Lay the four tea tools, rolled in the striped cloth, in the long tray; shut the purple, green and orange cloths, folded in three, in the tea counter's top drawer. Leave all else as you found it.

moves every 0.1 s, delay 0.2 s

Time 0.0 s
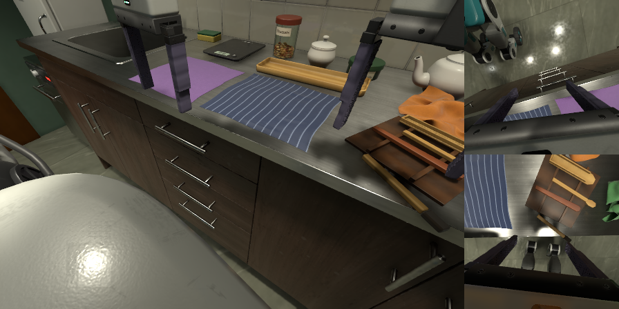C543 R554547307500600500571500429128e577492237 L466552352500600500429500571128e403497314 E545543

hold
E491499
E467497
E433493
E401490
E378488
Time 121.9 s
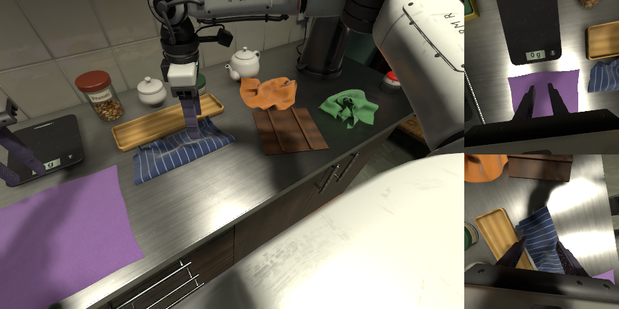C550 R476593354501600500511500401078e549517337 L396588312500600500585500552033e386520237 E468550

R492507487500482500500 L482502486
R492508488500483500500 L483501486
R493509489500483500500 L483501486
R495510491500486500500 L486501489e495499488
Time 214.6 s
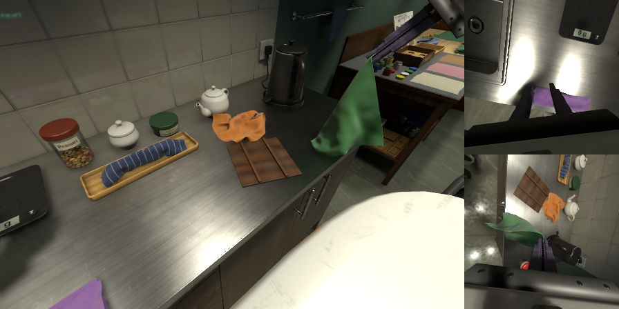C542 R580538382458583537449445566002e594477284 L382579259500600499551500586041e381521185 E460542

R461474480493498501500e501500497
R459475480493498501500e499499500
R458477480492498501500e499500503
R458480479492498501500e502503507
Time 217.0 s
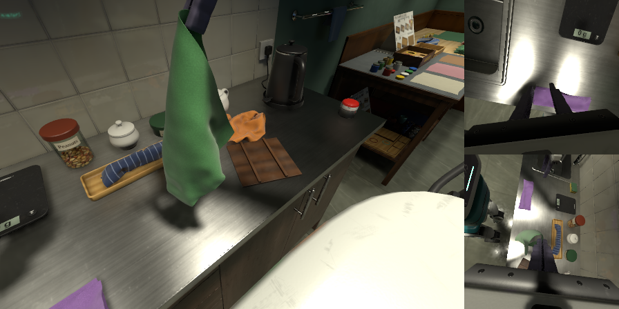C542 R486514328453588494443475578002e584480305 L382579259500600499551501586041e381522185 E460542

hold
hold
hold
hold
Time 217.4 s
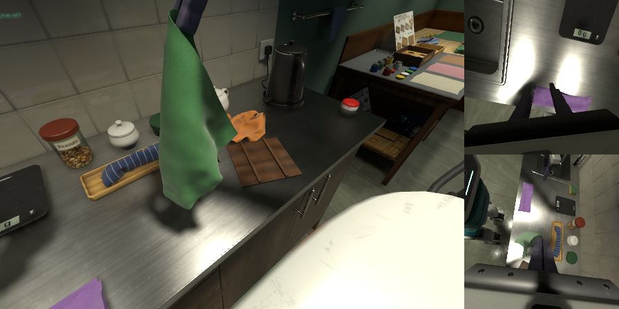C542 R485514327452588493443475578002e583479305 L382579259500600499551500586041e381521185 E460542

hold
E513492
E536478
E556466
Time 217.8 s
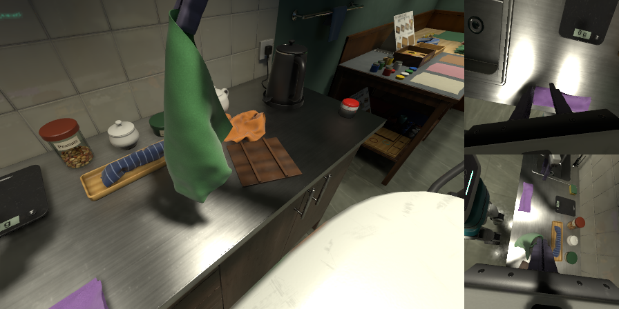C542 R485514327452588493443475579002e583479305 L382579260500600499551500586041e381522186 E460542

E559465
E541476
hold
hold
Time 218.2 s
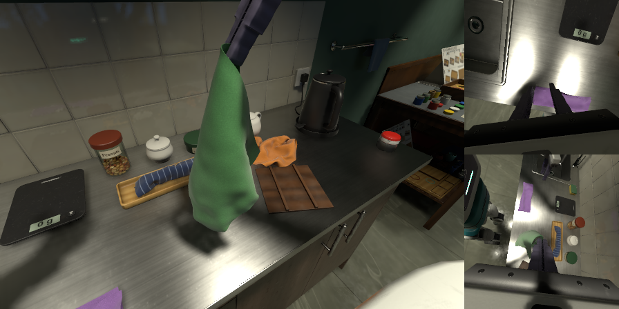C535 R506516327452588503461475589002e597482285 L390581283500600499568500573041e373524211 E472535

hold
hold
hold
hold
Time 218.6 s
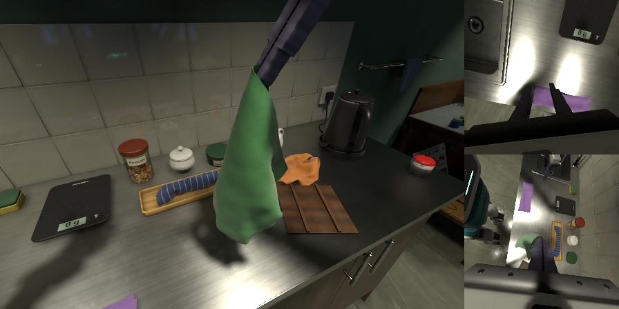C533 R510517326452588505465475590002e599482280 L393582288500600499571500570041e373524216 E475533

hold
hold
hold
hold
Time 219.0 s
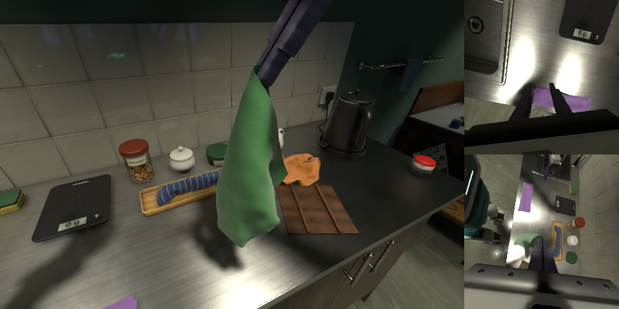C533 R510517326452588505465475590002e599482280 L393582288500600499571500570041e373524216 E475533

hold
hold
hold
hold
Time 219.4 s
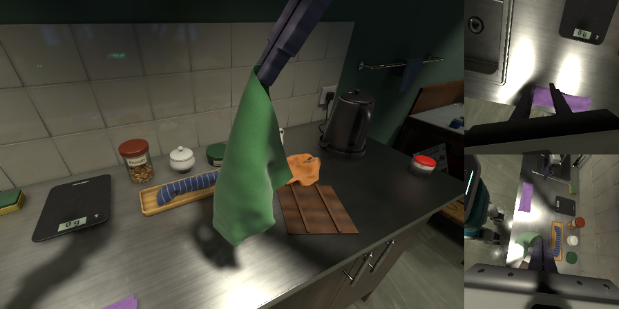C533 R510517326452588505465475590002e599482280 L393582288500600499571500570041e373524216 E475533

hold
hold
hold
hold
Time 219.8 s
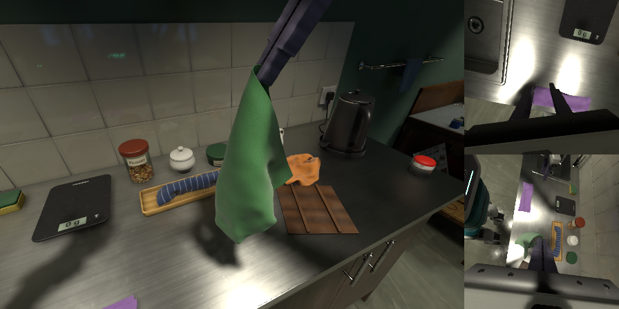C533 R510517326452588505465475590002e599482280 L393582288500600499571500570041e373524216 E475533

hold
hold
hold
hold
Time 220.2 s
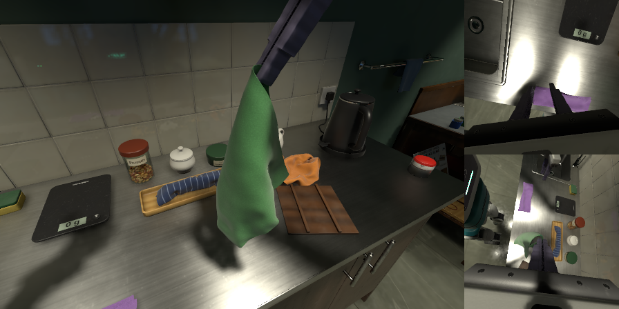C533 R510517326452588505465475590002e599482280 L393582288500600499571500570041e373524216 E475533

hold
hold
hold
hold
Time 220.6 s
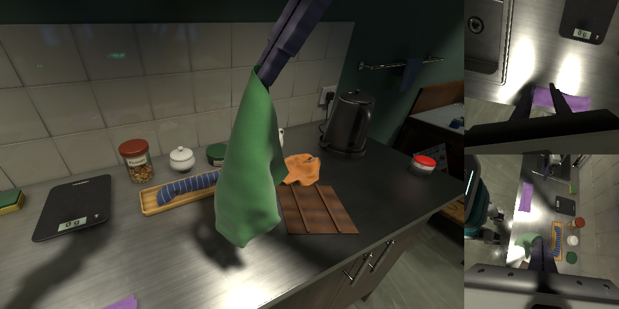C533 R510517326452588505465475590002e599482280 L393582288500600499571500570041e373524216 E475533

hold
hold
hold
hold
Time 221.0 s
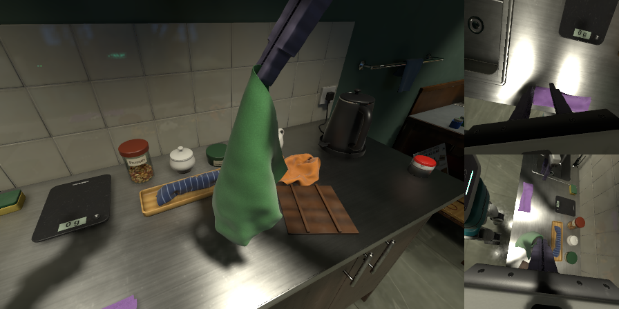C533 R510517326452588505465475590002e599482280 L393582288500600499571500570041e373524216 E475533

hold
hold
hold
hold
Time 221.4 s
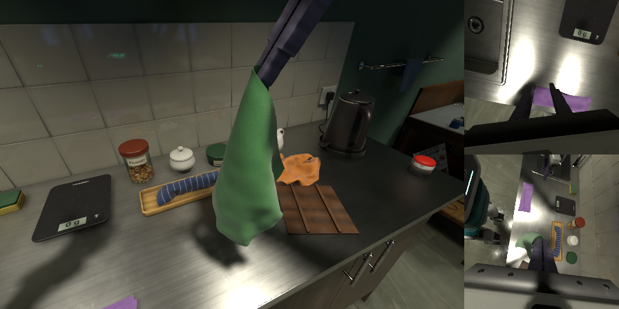C533 R510517326452588505465475590002e599482280 L393582288500600499571500570041e373524216 E475533

hold
hold
hold
hold
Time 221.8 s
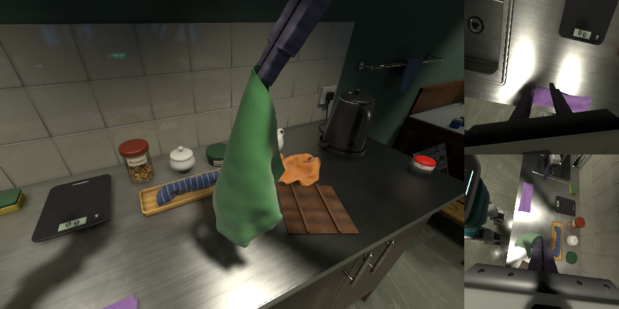C533 R510517326452588505465475590002e599482280 L393582288500600499571500570041e373524216 E475533

hold
hold
hold
hold
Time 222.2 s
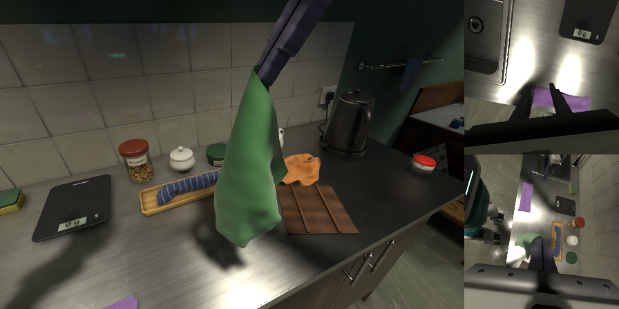C533 R510517326452588505465475590002e599482280 L393582288500600499571500570041e373524216 E475533

hold
hold
hold
hold
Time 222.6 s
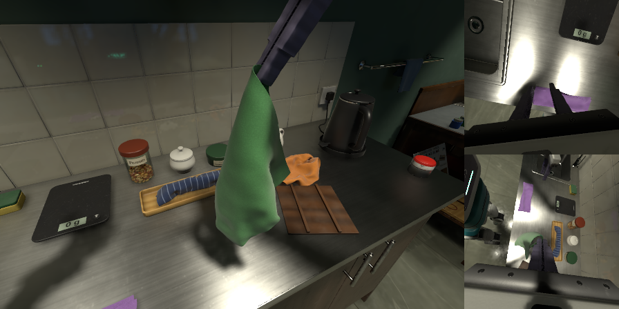C533 R510517326452588505465475590002e599482280 L393582288500600499571500570041e373524216 E475533

hold
hold
hold
hold
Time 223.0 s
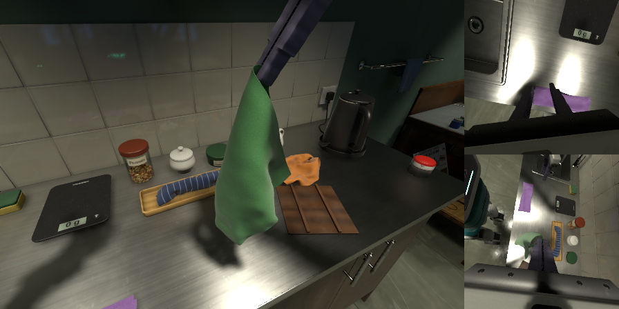C533 R510517326452588505465475590002e599482280 L393582288500600499571500570041e373524216 E475533

hold
hold
R500500500500499500500 L500500500501499500508
R500500500501497500500 L501499500501499499500
R500500500502495499500 L502499501501498498500
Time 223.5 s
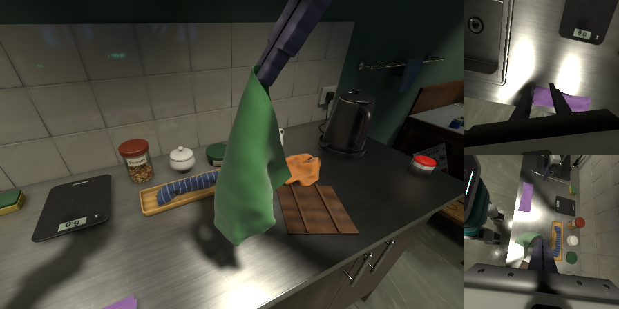C533 R510517326452588505465475590002e599482280 L393582288500600499571500570041e373525216 E475533

R500500501503493498500 L504498501501497497500
R500501501504490498500 L505498501501496496500
R501501501505488497500 L506497502502495495500
R501500501506486497500 L507497502503494495500
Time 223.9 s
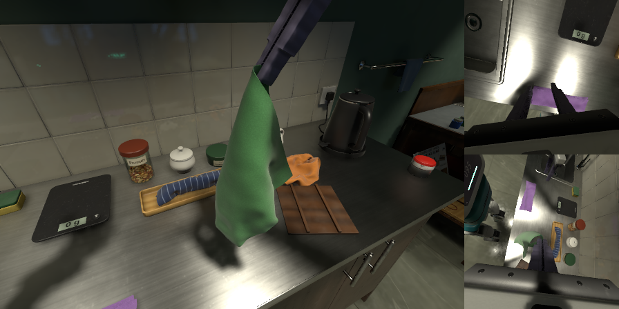C533 R510517326453588504457473586002e598482281 L394581288504600501568497573049e372525215 E475533

R501501501507484497500 L507497502503494494500
R501501501507483496500 L508496502503493493500
R501501501507483496500 L508496502503493493500
R501501501507483496500 L508496502503493493500
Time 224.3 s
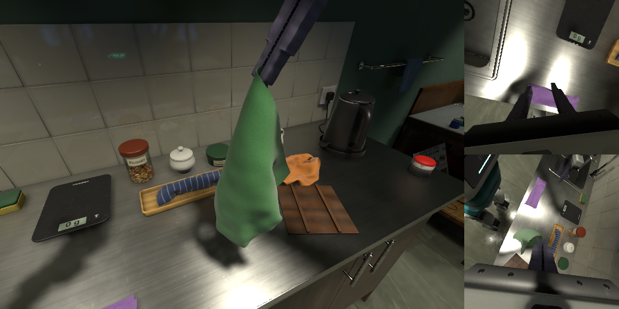C533 R511517327457590503437468571002e596482284 L397580289512599506561488578049e372526212 E475533

R501500501507483497500 L509496502503493493500
R501501502507484497500 L509496503503493493500
R501501502507484496500e496502507 L509496503502493494500
R501501501507483496500 L509496503503493494500
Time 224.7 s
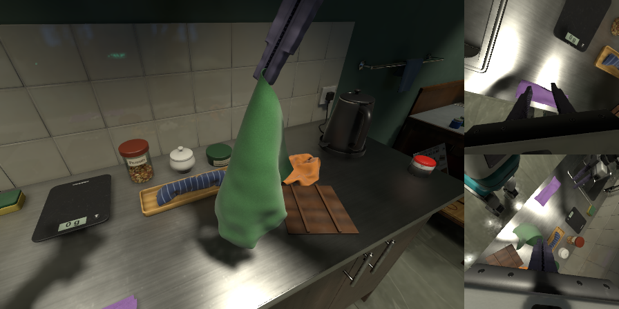C533 R511518327462592502418465546002e594482286 L401578290522597513549477584049e371528209 E475533

R501500501507483496500 L509497503503493493500
R501500501508483497500 L509497502503493493500
R501501501507483497500 L510496503503494493500
R501501501507483496500 L510496503503494493500
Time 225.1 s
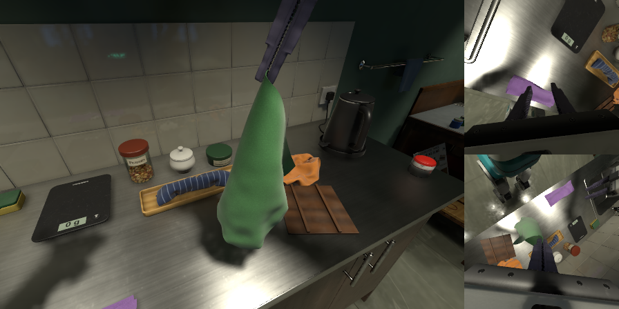C533 R511518328467594503408467523002e593483289 L405576291529594519538471588049e370529206 E475533

R501501502506483496500 L510497504502493493500
R500501501505483497500 L511497503501494492500
R501500501505483497500 L511497503500495492500
R501500501505483497500 L511497504499495492500
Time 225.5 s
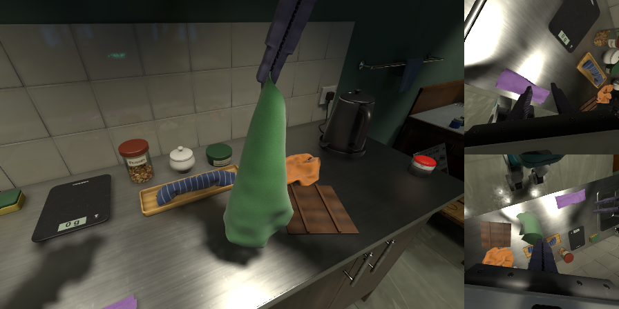C533 R512518328471596504404471495002e591483290 L409575292536590525526464590049e370531203 E475533

R501501501504482497500e496503508 L511497504499495492500e500498499
R501501501504482497500 L511497504499495492500
R501501502504482497500 L511497504500495492500
R501500501504482497500 L512498504500495492500
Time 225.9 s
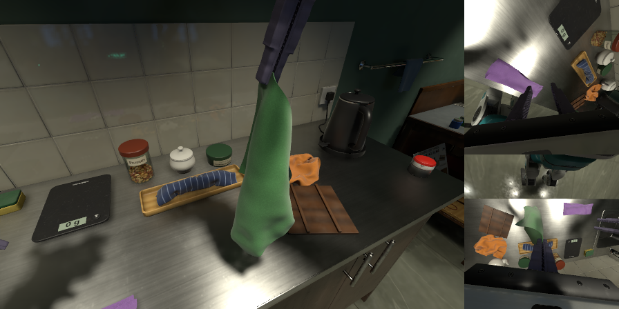C533 R512518329474597503409477467002e589484293 L414574294545585527514463592049e370531203 E475533

R500501501504482497500 L512497504499495492500
R501501501505483497500 L512497504499495492500
R501500501505483497500 L513497505500495492500
R501500501504482497500 L513498504500495492500
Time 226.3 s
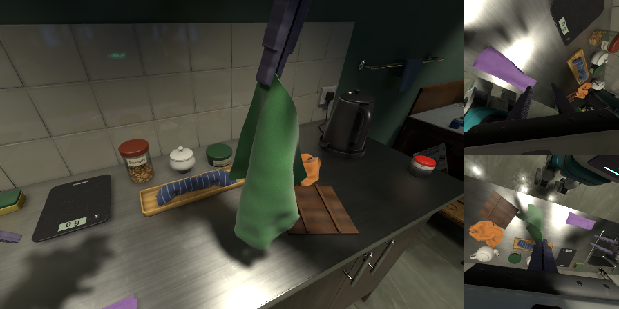C533 R513519329479598503422485439002e587484295 L420572296553579531501463593049e370532202 E475533

R501501501504482496500e496503507 L512498504499495491500
R501501501504482496500 L512498505499496491500
R501501501504482497500 L513497505500495492500
R501501501504483497500 L514497505500495492500
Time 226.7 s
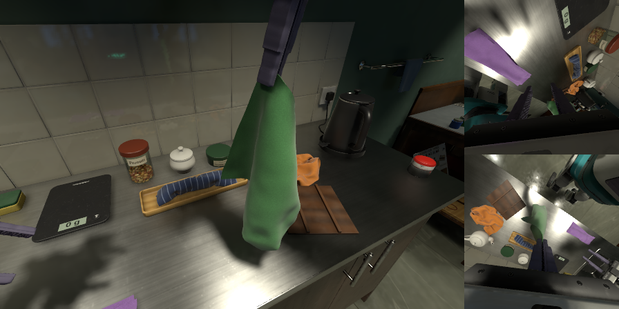C533 R513519330482598504438492422002e586485297 L425571298560573534491464593049e370534202 E475533

R501500501504483497500 L513498504499495492500
R500501502504482497500 L513498505499496492500
R501501502504482497500 L514497506499497491500
R501501501503482497500 L515497506498498491500
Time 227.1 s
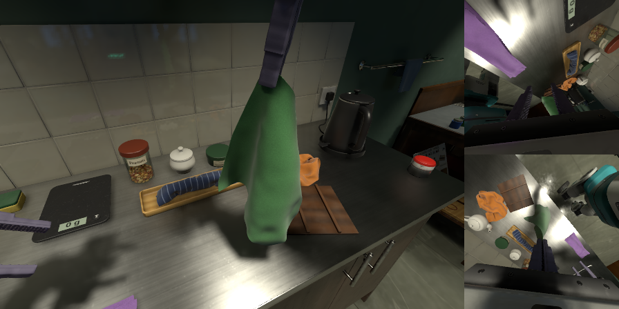C533 R513519330486599506461500408002e584485298 L431571300566566538480467592049e370535202 E475533

R501500501503482497500 L515497506498498491500
R501501501503482497500 L515498506498498491500
R501501501502482497500e498505506 L515498506497498491500e500501506
R501501501502482497500 L515498506497498491500e500502506
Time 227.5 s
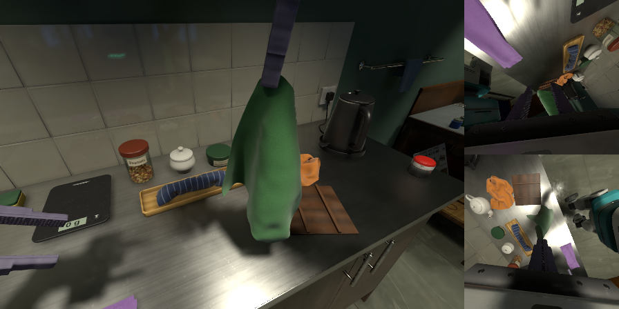C533 R514520331488599507488506401002e584486299 L437569302573557538473473592049e370537204 E475533

R501501502502482497500 L515498507498498490500e500505505
R501501501503482497500 L516498506498498490500e500506506
R501500501503482497500 L515498506497498491500e501504508
R501500501503482497500 L515498506497498491500
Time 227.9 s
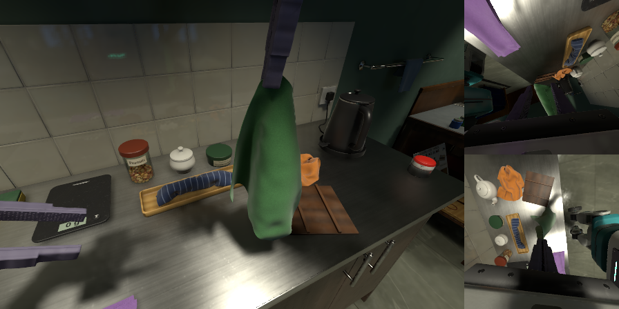C533 R514520331491599507516509402002e583487301 L444568305579548538467481592049e370538207 E475533

R501501501502482497500 L516498507498498491500
R501501501502482497500 L516498507498498491500
R501501501503482497500 L515498506498498491500e501513506
R501500501503483497500 L514498505498499492500e501517505
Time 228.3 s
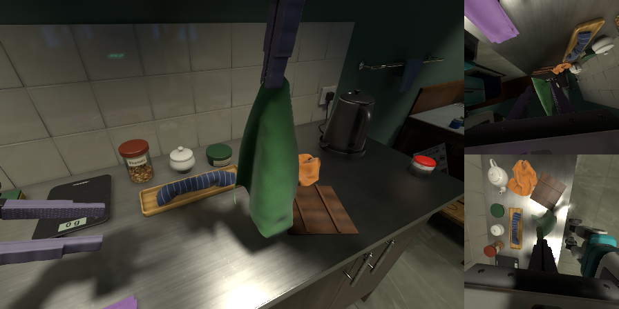C533 R515521332493599509546512412002e582488302 L452567308584537539461491592049e370541211 E475533

R501500501502486498500 L512498505498499493500
R501500501501489498500 L509499505498498494500
R501501501501491498500 L508499503499499495500
R500500500501494499500 L505499502500500497500e501509502
